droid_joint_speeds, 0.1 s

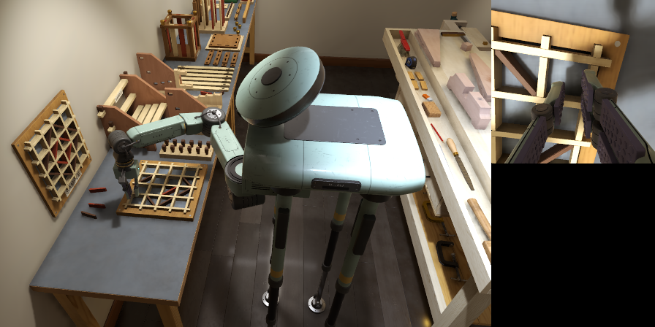R joints 68 96 -82 107 -80 93 -59, 691 -101 70, 1 7 -100, 99 15 2, 17. Torso joints 616. Base. Camera 129 834 1133, 9 -73 -68, -99 -11 -1

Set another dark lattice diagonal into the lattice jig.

[-0.44, -0.09, 0.02, -0.54, -0.02, 0.02, -1.27, 0.85, 0.000, 0.000, 0.000, 0.00]
